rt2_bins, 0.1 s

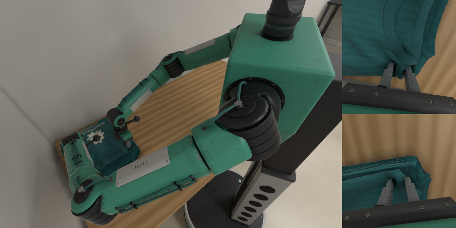R 595 118 84, -1 0 -100, -91 42 0, 27. L 683 304 85, 0 1 -100, -90 44 0, 26. Base. Camera 121 537 884, 30 -63 -72, -92 -38 -5

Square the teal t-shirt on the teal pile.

0 129 128 128 128 128 128 217 130 128 128 128 129 128 214 128 128 128
